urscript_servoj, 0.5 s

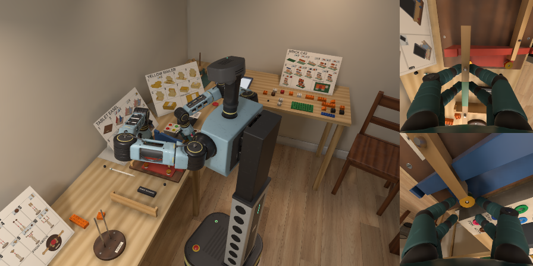R joints 74 39 -99 106 70 -91 84, 403 -180 52, -6 -26 -96, 97 -24 0, 33, tips 18 -25 131, 19 25 131, -19 25 131, -19 -25 131. L joints 96 35 -104 98 91 -79 78, 484 119 162, 4 1 -100, -97 -26 -4, 5, tips 19 9 130, 19 -12 131, -19 -12 130, -19 9 130. Torso joints 711. Base. Camera -407 903 1212, 43 -64 -64, -82 -57 1
servoj([1.2891, 0.6881, -1.7302, 1.8520, 1.2280, -1.5796, 1.4669]) # right
rq_move(179) # right
set_thumb([0.018, -0.025, 0.131]) # right
set_index([0.019, 0.025, 0.131]) # right
set_middle([-0.019, 0.025, 0.131]) # right
set_ring([-0.019, -0.025, 0.131]) # right
servoj([1.6768, 0.6089, -1.8069, 1.7178, 1.5930, -1.3714, 1.3609]) # left
rq_move(244) # left
set_thumb([0.019, 0.009, 0.130]) # left
set_index([0.019, -0.012, 0.131]) # left
set_middle([-0.019, -0.012, 0.130]) # left
set_ring([-0.019, 0.009, 0.130]) # left
set_torso([0.711])
set_base([0.000, 0.000, 0.0000])

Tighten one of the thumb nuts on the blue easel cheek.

servoj([1.2902, 0.6898, -1.7337, 1.8548, 1.2232, -1.5772, 1.4493]) # right
rq_move(215) # right
set_thumb([0.018, -0.015, 0.131]) # right
set_index([0.019, 0.019, 0.131]) # right
set_middle([-0.019, 0.017, 0.131]) # right
set_ring([-0.019, -0.017, 0.131]) # right
rq_move(255) # left
set_thumb([0.019, -0.018, 0.112]) # left
set_index([0.018, 0.029, 0.099]) # left
set_middle([-0.020, 0.027, 0.100]) # left
set_ring([-0.020, -0.029, 0.099]) # left
